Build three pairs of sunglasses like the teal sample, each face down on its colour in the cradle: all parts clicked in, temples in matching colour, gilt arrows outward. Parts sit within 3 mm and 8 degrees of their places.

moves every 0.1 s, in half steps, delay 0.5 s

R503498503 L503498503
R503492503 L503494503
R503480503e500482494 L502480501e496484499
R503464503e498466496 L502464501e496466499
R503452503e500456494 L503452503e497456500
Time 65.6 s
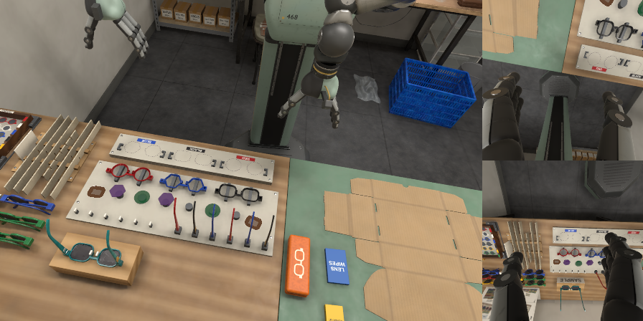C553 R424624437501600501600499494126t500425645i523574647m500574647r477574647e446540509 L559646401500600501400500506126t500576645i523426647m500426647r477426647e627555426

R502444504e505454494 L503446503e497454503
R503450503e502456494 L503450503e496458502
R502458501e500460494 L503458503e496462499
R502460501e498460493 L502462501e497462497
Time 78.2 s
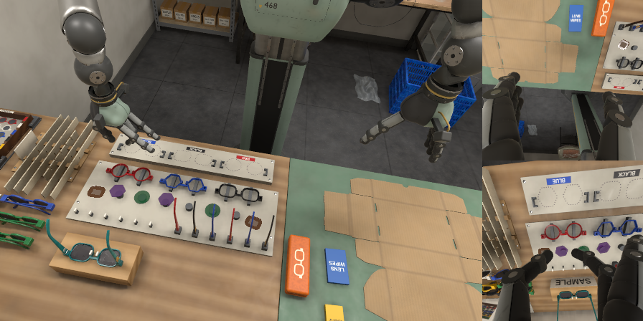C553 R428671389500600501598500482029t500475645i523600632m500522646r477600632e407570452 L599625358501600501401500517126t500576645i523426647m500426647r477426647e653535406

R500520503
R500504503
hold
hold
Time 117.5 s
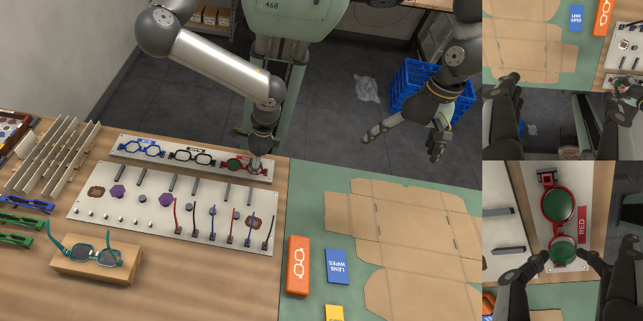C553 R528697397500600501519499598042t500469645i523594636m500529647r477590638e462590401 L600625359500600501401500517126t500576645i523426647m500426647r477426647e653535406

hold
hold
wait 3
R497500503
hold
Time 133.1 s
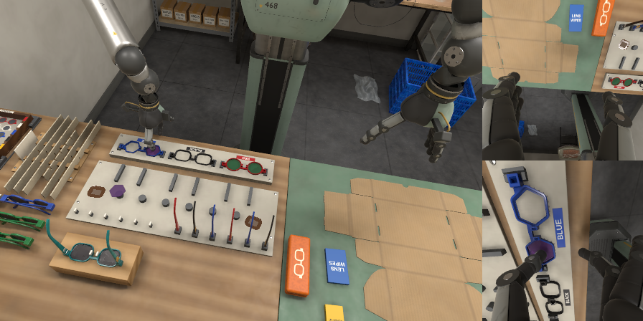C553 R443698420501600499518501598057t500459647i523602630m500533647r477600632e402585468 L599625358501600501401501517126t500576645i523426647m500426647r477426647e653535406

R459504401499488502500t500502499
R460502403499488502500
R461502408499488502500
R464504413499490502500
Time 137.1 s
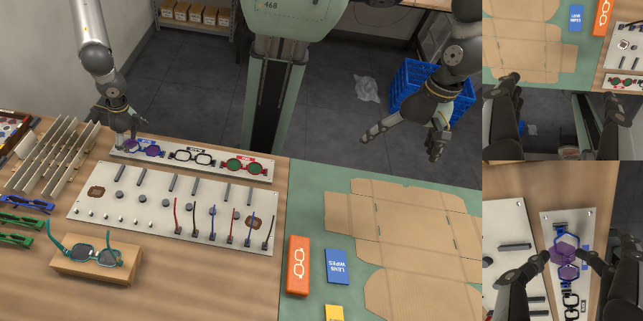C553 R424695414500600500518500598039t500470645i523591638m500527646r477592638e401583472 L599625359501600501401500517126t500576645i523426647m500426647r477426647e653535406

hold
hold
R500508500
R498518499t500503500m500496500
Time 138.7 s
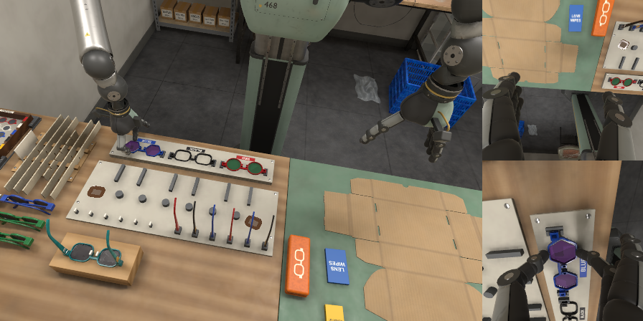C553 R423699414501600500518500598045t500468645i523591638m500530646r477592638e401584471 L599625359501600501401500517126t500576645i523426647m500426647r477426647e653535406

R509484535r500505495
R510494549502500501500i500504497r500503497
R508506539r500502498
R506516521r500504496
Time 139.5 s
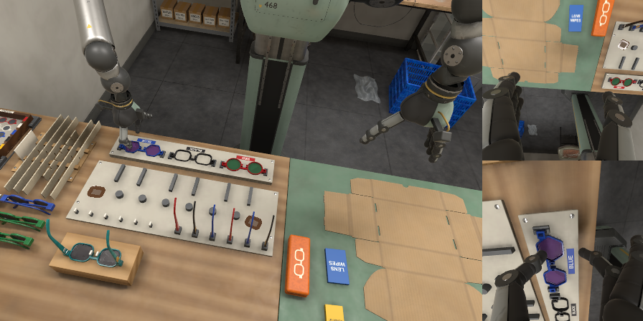C553 R425697423500600500518500598050t500465645i523602629m500533647r477599632e400584479 L599625359501600501401500517126t500576645i523426647m500426647r477426647e653535406

R501530508t500495502
Rt500494503
Rt500493504
Rt500492504
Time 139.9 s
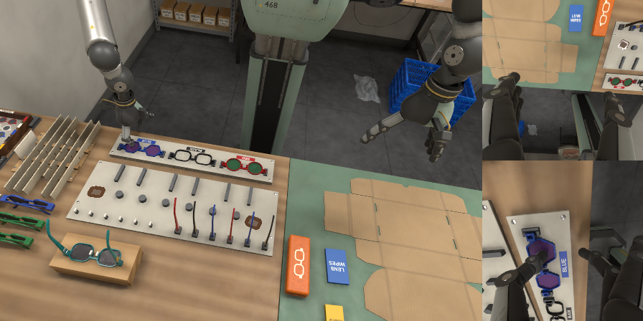C553 R425699423500600498519502598048t500468643i523603629m500533647r477599632e400584480 L600625359500600501401500517126t500576645i523426647m500426647r477426647e653535406

R502524510t500491504
R502510510t500490505
R501494508t500490504
R500478503
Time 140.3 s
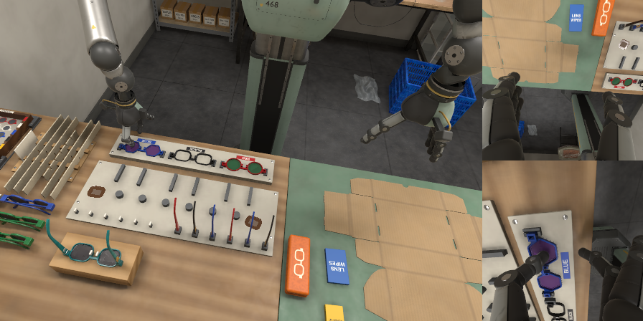C553 R425700423500600496519504598047t500469643i523602629m500533647r477599632e400584480 L600625359500600501401500517126t500576645i523426647m500426647r477426647e653535406

R501466498
R503472503t500502499
Rt500505498
hold
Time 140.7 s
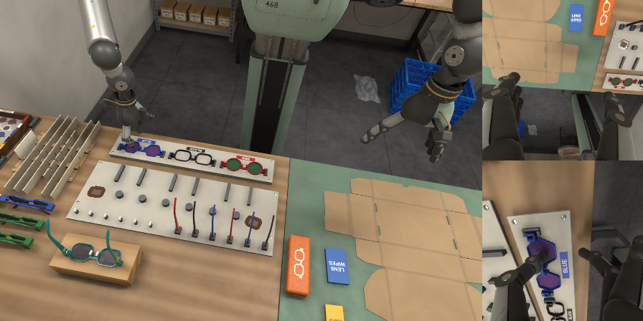C553 R425699424500600498519502598050t500465645i523602629m500533647r477599632e400584481 L599625359501600501401500517126t500576645i523426647m500426647r477426647e653535406

hold
hold
Rt500495501m500506501
R502498501t500481504m500519503
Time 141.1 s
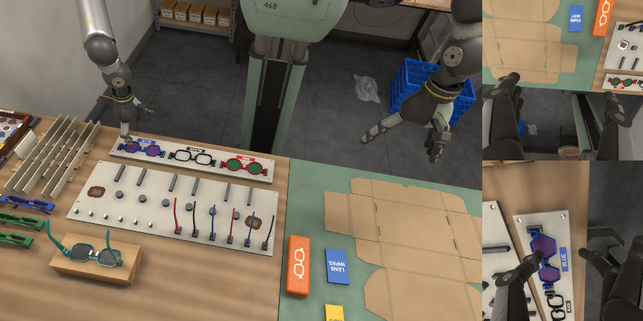C553 R425694424501600501518499598054t500462646i523602629m500533647r477599632e400583482 L599625359501600501401500517126t500576645i523426647m500426647r477426647e653535406

Rt500468502m500532501
Rt500469499m500534498
Rt500475496m500524497
Rt500485496
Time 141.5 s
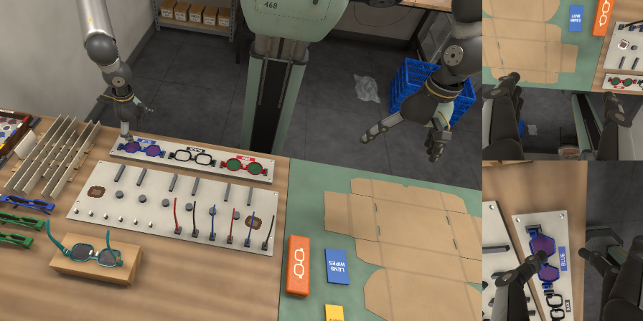C553 R425694424501600501518499598051t500464645i523602629m500533647r477599632e400583481 L599625359501600501401500517126t500576645i523426647m500426647r477426647e653535406

hold
hold
hold
R500482497
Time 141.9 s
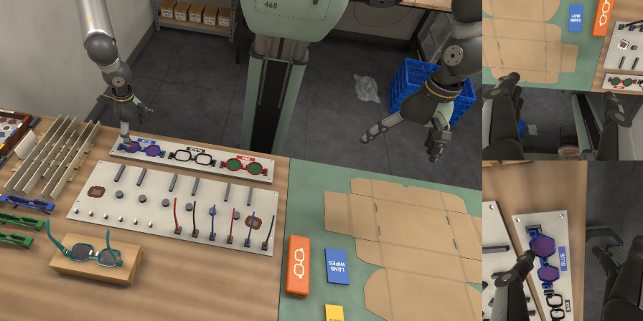C553 R425694424501600501518499598113t500436648i523602629m500566648r477599632e400583481 L599625359501600501401500517126t500576645i523426647m500426647r477426647e653535406

R496468489t500502500m500498500r500504497
R485474460t500506500m500494500
R473490431t500509500m500492500e503490433
R466504412t500511500m500490500
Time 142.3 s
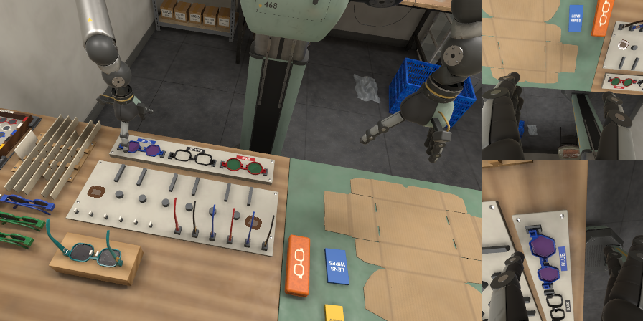C553 R425694424501600501518499598126t500426645i523602629m500574647r477599632e400583481 L599625359501600501401500517126t500576645i523426647m500426647r477426647e653535406

R464512407499498502500t500510500m500490500
R466516409t500509500m500489500
R466516409t500507500m500490500
R466516409499498502500t500505500m500490500
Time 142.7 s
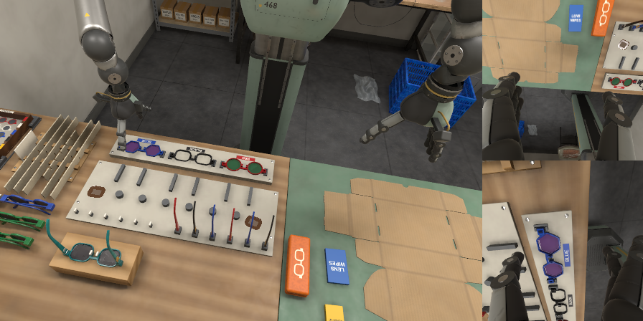C553 R423690418501600501518499598124t500429645i523602629m500570647r477601630e401582475 L599625359501600501401500517126t500576645i523426647m500426647r477426647e653535406

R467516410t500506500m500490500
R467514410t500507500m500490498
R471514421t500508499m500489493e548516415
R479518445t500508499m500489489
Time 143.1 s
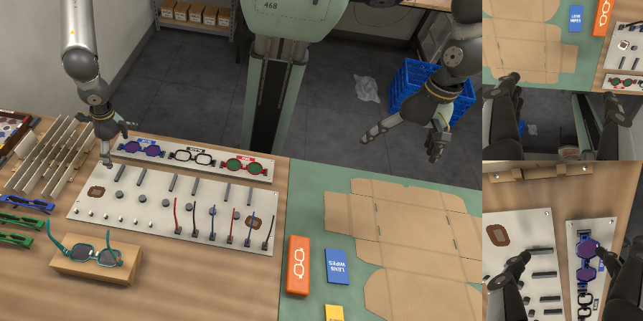C553 R415693397501600501517499599100t500440645i523602629m500557647r477602629e404583457 L599625358501600501401501517126t500576645i523426647m500426647r477426647e653535406

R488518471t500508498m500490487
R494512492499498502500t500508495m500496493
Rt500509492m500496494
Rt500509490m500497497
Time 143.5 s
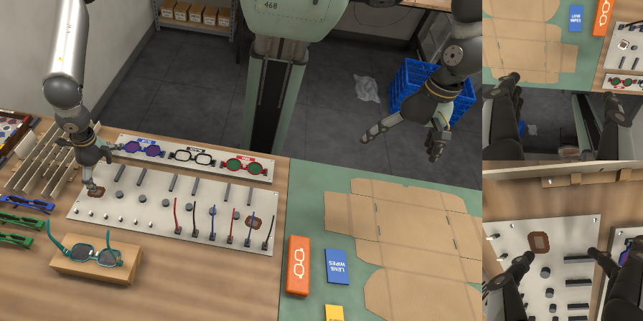C553 R407697377501600501516499599081t500446645i523602629m500545646r477602629e413586438 L599625359501600501401501517126t500576645i523426647m500426647r477426647e653535407

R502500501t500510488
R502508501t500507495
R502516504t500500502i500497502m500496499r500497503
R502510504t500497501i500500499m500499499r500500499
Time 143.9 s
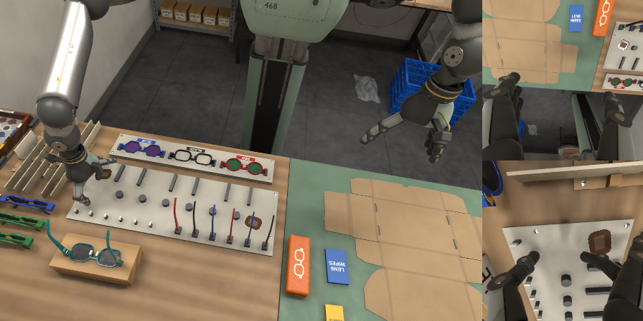C553 R405701371500600501515499599060t500456642i523602629m500534634r477602629e417588433 L599625359501600501401500517126t500576645i523426647m500426647r477426647e653535407

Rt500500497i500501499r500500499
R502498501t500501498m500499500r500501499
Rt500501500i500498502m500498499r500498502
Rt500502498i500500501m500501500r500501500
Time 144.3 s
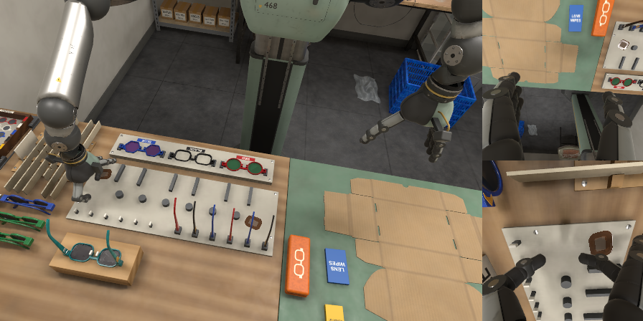C553 R405702371500600501515499599046t500467632i523602629m500531631r477602629e417590433 L599625359501600501401500517126t500576645i523426647m500426647r477426647e653535407

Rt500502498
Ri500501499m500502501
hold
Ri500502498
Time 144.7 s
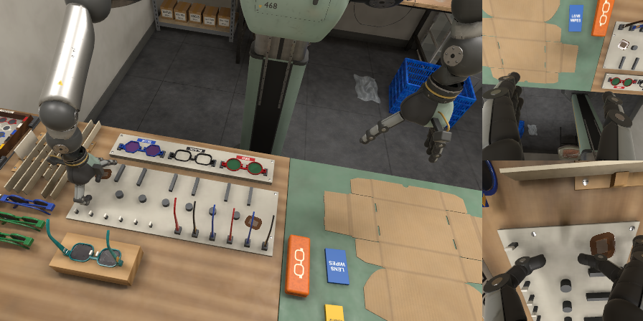C553 R405703371500600501515499599045t500466631i523603629m500529630r477602629e417590433 L599625359501600501401500517126t500576645i523426647m500426647r477426647e653535407

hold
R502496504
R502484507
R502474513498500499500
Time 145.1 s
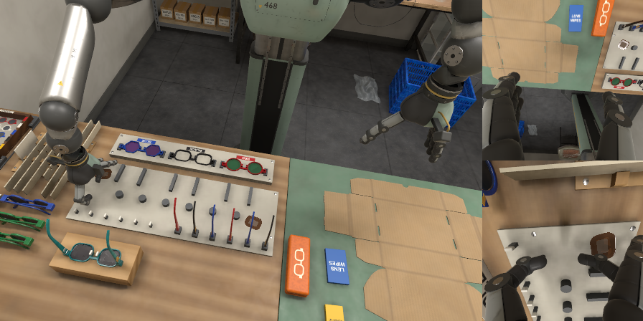C553 R405704371500600501515499599045t500468629i523601631m500530630r477603629e417590433 L599625359501600501401500517126t500576645i523426647m500426647r477426647e653535407

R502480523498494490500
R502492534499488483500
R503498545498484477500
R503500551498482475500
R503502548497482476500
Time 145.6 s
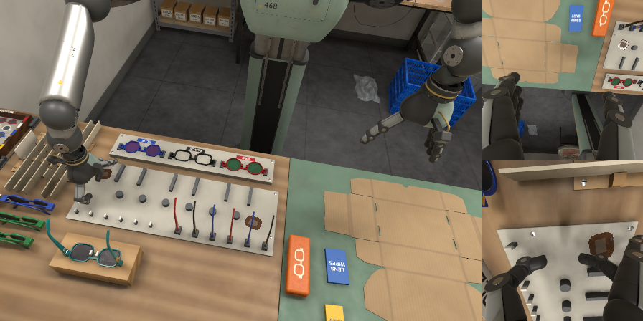C553 R405702371500600500515500599045t500468629i523601630m500530631r477603629e416588435 L599625358501600501401500517126t500576645i523426647m500426647r477426647e653535407

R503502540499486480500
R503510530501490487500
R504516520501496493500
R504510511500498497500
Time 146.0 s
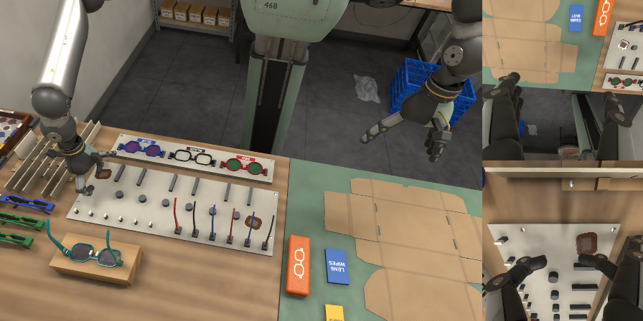C553 R405700379514599500506499600045t500468629i523601630m500530631r477603629e411587443 L599625359501600501401500517126t500576645i523426647m500426647r477426647e653535407

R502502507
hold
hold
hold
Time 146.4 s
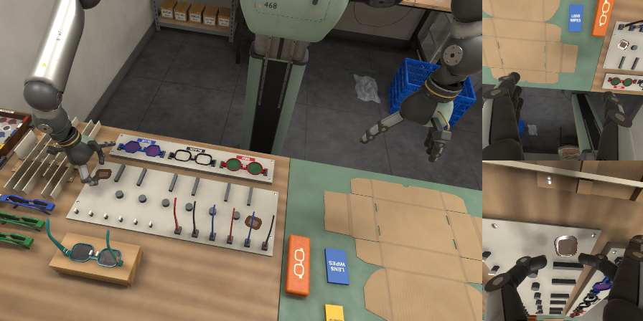C553 R406702387526597501496500600045t500468629i523601630m500530631r477603629e410589445 L599625359501600501401500517126t500576645i523426647m500426647r477426647e653535407

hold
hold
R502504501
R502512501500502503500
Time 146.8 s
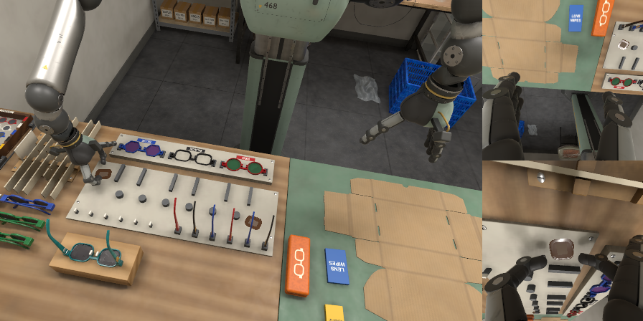C553 R406703388527596501496500600045t500468629i523601630m500530631r477603629e409589446 L599625359501600501401501517126t500576645i523426647m500426647r477426647e653535407

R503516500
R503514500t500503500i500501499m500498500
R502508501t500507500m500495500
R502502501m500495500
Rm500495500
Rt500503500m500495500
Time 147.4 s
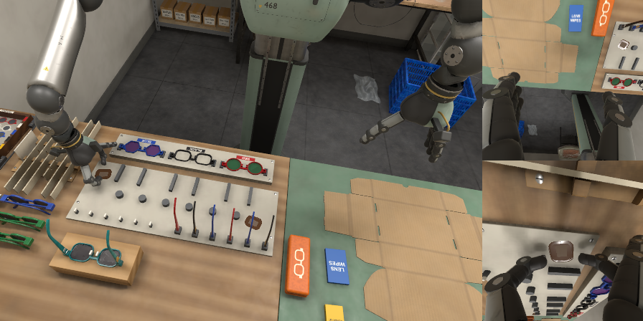C553 R406705388526597501497500600045t500468629i523601630m500530631r477603629e410591445 L599625359501600501401500517126t500576645i523426647m500426647r477426647e653535407

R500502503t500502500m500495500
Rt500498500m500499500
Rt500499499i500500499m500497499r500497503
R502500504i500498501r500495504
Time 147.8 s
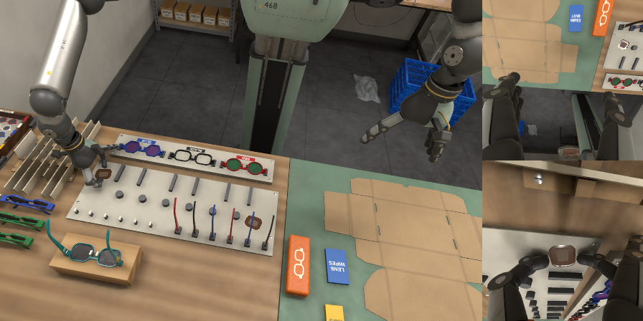C553 R406707387526597501496500600036t500473629i523600631m500526630r477603628e410591444 L599625359501600501401500517126t500576645i523426647m500426647r477426647e653535406

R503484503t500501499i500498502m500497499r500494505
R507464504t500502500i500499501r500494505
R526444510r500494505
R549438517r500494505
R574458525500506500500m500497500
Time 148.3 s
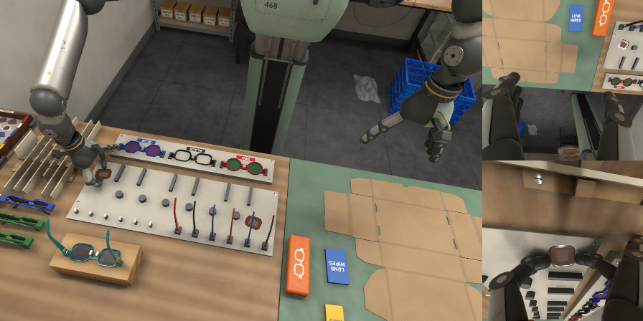C553 R406707388526597501496499600033t500473629i523599632m500524630r477603629e410591444 L599625359501600501401500517126t500576645i523426647m500426647r477426647e653535406

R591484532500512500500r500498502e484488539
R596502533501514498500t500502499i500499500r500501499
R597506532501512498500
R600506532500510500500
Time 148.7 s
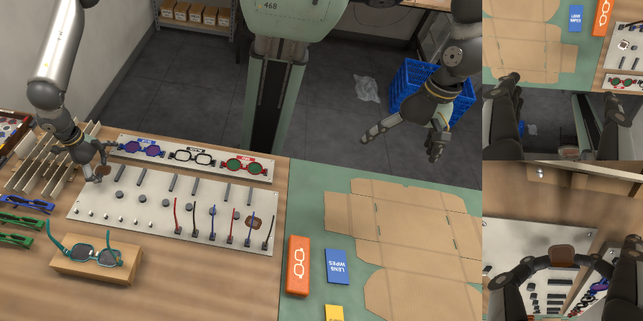C553 R410698389526597501497500600033t500473629i523596635m500523630r477597634e407586451 L599625358501600501401501517126t500576645i523426647m500426647r477426647e653535407

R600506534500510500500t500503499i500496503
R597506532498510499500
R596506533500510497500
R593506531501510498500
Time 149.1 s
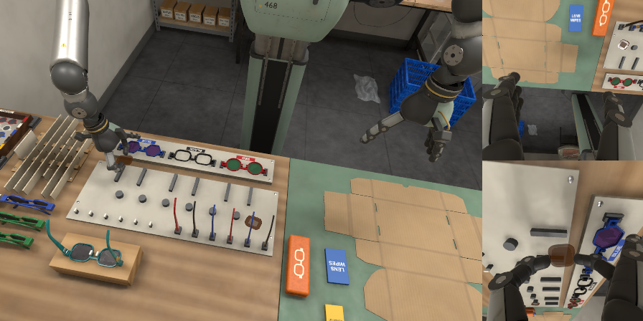C553 R432696396526597499506499600032t500473629i523595635m500523631r477593637e404585459 L599625359501600501401500517126t500576645i523426647m500426647r477426647e653535406

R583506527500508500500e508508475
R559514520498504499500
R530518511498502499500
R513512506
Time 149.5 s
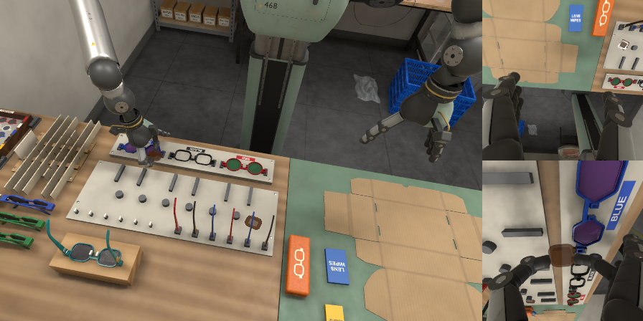C553 R454697403526597497514499599032t500474629i523592638m500524631r477592638e404587460 L599625359501600501401500517126t500576645i523426647m500426647r477426647e653535406

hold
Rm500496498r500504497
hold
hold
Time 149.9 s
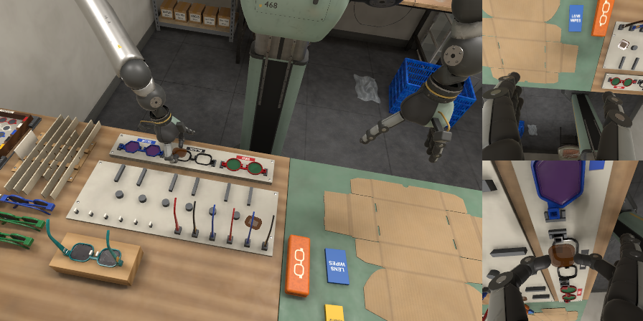C553 R466700407526597496518499598032t500474629i523591638m500524631r477592638e405589457 L599625359501600501401500517126t500576645i523426647m500426647r477426647e653535406

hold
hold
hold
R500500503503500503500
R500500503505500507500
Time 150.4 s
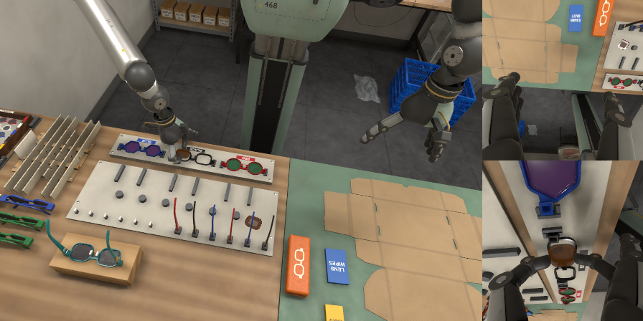C553 R467701407526596496518499598032t500474629i523591638m500524631r477594637e405590456 L599625359501600501401500517126t500576645i523426647m500426647r477426647e653535406

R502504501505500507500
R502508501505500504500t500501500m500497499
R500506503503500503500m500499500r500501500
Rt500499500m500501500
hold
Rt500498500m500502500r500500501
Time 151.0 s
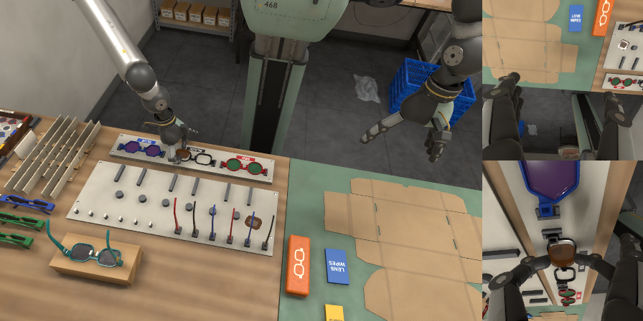C553 R467701407523597498518497598032t500474629i523591638m500524631r477594637e406590453 L599625359501600501401500517126t500576645i523426647m500426647r477426647e653535406

Rt500498500m500502500
R502498501t500496500m500504500
Rt500495500i500504497m500505500r500502498
Ri500507494r500506496
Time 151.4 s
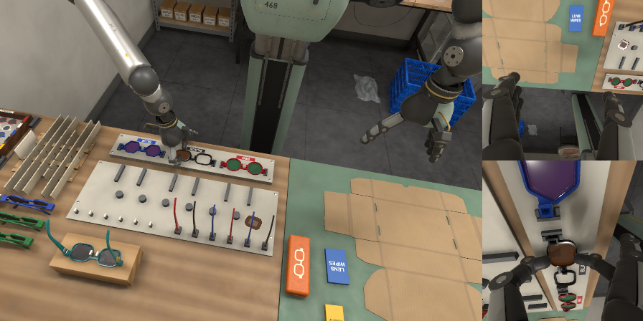C553 R467702408522598500518496598033t500474629i523591638m500524631r477593637e407590452 L599625359501600501401500517126t500576645i523426647m500426647r477426647e653535406

Rt500498500i500509493r500508494
Ri500508494r500507494
Rr500506495
Ri500503498
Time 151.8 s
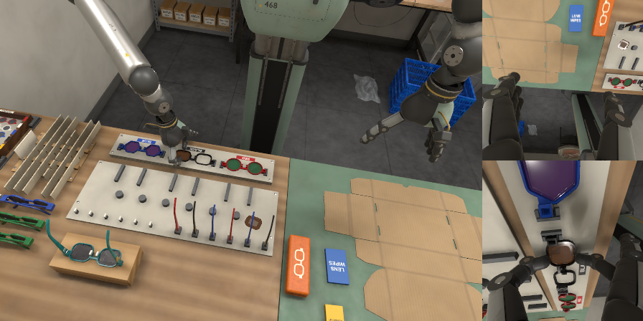C553 R467702408522598500518496598038t500471629i523591638m500527631r477592638e407590452 L599625359501600501401500517126t500576645i523426647m500426647r477426647e653535406

R502494501
R500490503r500501499
R501492508500500506500
R505496515501500511500i500502498
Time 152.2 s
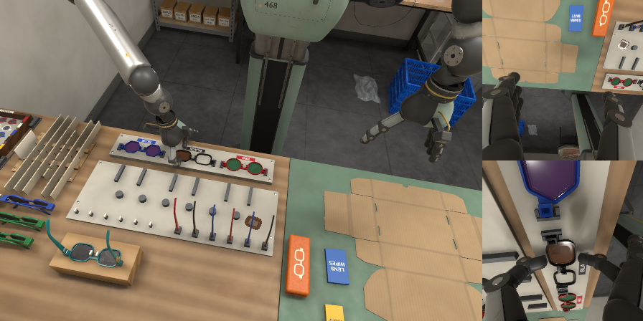C553 R467702408522598500518496598044t500468629i523601631m500530631r477599632e407590452 L599625359501600501401500517126t500576645i523426647m500426647r477426647e653535406

R507498522501498517500
R506498524501500520500r500502498
R506498524501500520500
R506500521500500518500
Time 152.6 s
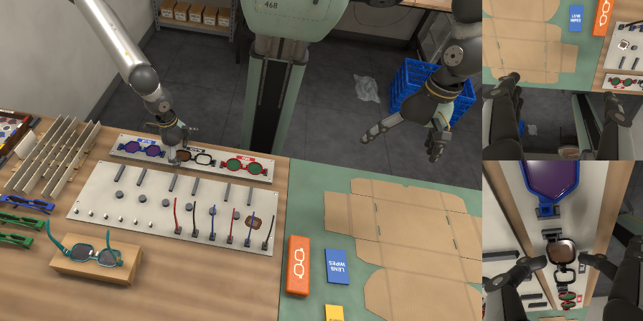C553 R467701408521598500518496598044t500468629i523601631m500530631r477602630e407590452 L599625359501600501401500517126t500576645i523426647m500426647r477426647e653535406

R505508515499500513500
R502516510
R500518506502500501500
R499520504
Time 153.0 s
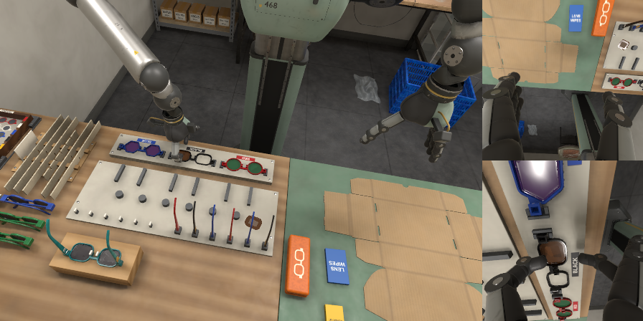C553 R468701412509600501518498598044t500468629i523601631m500530631r477601631e409591447 L599625359501600501401500517126t500576645i523426647m500426647r477426647e653535406

R500524506
R499528507t500499503
Rt500498505
Rt500498507
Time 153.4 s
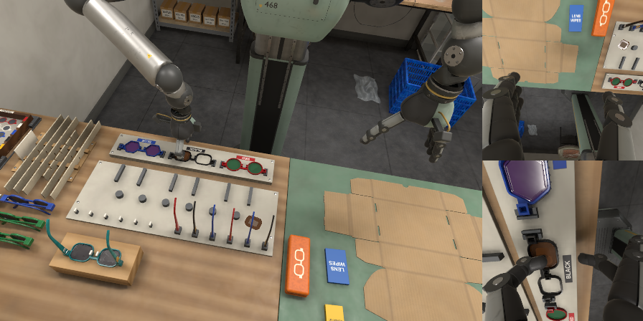C553 R468703415501600501518499598044t500469628i523601631m500530631r477601631e411592444 L599625359501600501401500517126t500576645i523426647m500426647r477426647e653535406

Rt500497508m500499500
hold
R501520511t500496509
R501504511t500495509e506496487
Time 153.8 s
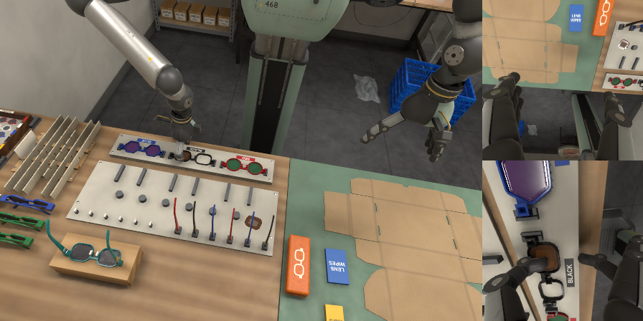C553 R468705414501600498519501598043t500470624i523601631m500530631r477601631e411593444 L600625359500600501401500517126t500576645i523426647m500426647r477426647e653535406

R502486507t500496508
R511464494t500495508
R524450476504502498500m500501500
R544464453500506497500t500500498
R561488431498510496500t500503495
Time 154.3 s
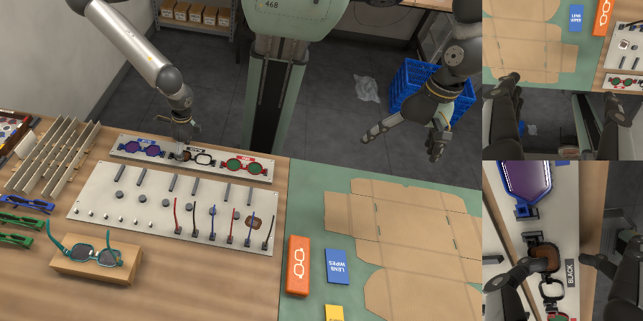C553 R468704414500600498519502598043t500470626i523601631m500530631r477601631e411592444 L600625359500600501401500517126t500576645i523426647m500426647r477426647e653535406

R570502420500510494500
R570506420500510494500
R568506422498510496500e565510432
R567504423498510496500t500500499e565506438
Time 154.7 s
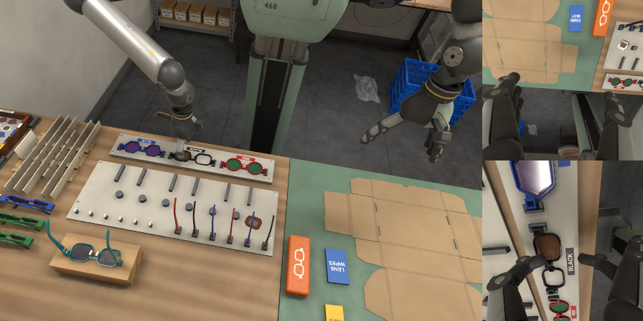C553 R473696409502600500520500598048t500465634i523601631m500530631r477601631e414589438 L599625359501600501401501517126t500576645i523426647m500426647r477426647e653535406

R568504422497510495500
R569504425497510495500
R567504423497510495500
R566506425498510496500
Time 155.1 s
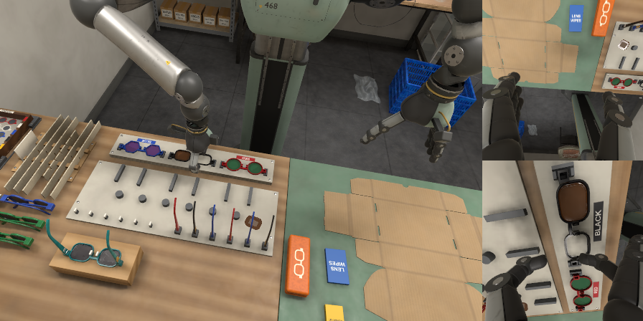C553 R487697393505600500527499596045t500468630i523601631m500531631r477601631e426592423 L599625358501600501401500517126t500576645i523426647m500426647r477426647e653535406

R567504423498510496500
R567504423495510496500
R563504428495508496500
R558504434497508495500
